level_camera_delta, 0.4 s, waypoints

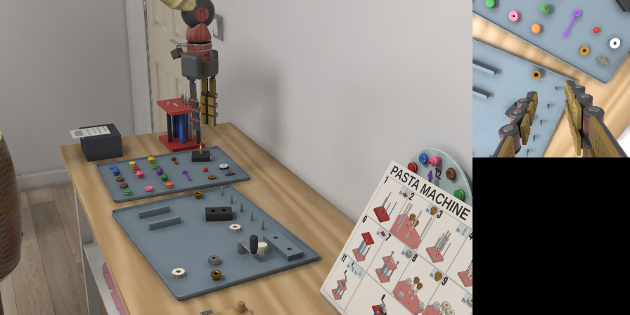R -95 534 1604, 0 100 1, 61 -1 79, 36. Base. Camera 745, 0 37 93, 100 1 0

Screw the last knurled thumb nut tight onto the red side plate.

R515524358499449500500 B500500500
